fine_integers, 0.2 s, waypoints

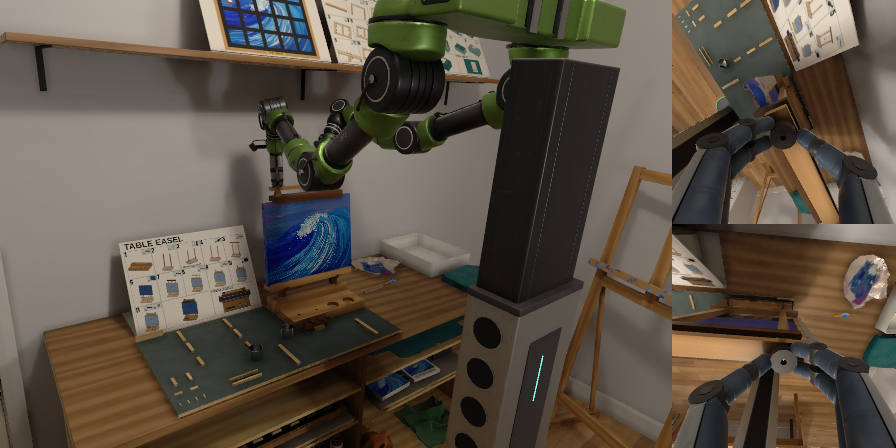R 727 -115 459, -14 -1 -99, 16 -99 -2, 19, tips 0 -21 144, 12 16 146, -12 16 145. L 730 104 458, -14 0 -99, 85 -51 -12, 24, tips 0 22 146, 12 -19 147, -12 -19 146. Base. Camera -545 857 773, 75 -59 -29, -61 -79 6
72692,-11451,45914,-31174,-2561,2241,1933,0,-2068,14374,1151,1576,14573,-1152,1574,14504,72995,10422,45842,-26622,-15178,1904,2398,0,2201,14562,1152,-1906,14686,-1151,-1908,14643,0,0,0

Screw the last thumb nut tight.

72722,-11420,46008,-31403,1319,2296,336,0,30,13473,1152,-248,13831,-1152,-62,13909,72943,10316,45847,-28364,-11895,1934,448,0,303,13695,1152,-336,14079,-1152,-370,14085,-3,6,1
